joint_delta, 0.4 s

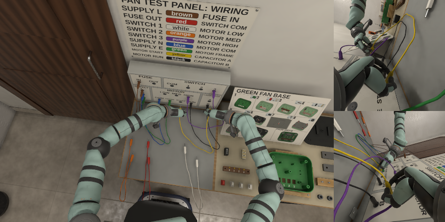R joints 56 47 -42 70 131 -53 -79, 638 -160 111, 49 31 -82, 0 94 35, 1, tips 16 29 90, 16 47 91, 6 38 52. L joints 74 28 -72 61 111 -31 -61, 638 -20 57, 48 -15 -86, 1 99 -17, 0, tips 15 -30 89, 16 -48 91, 6 -38 52. Torso joints 241. Base. Camera 223 -11 1146, 35 5 -93, 14 -99 0

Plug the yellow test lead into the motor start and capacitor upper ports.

R520474505446502481483499t502518489i503483488m500500500 L492467534434529475441499t503484491i503516489m500500500 B500500500
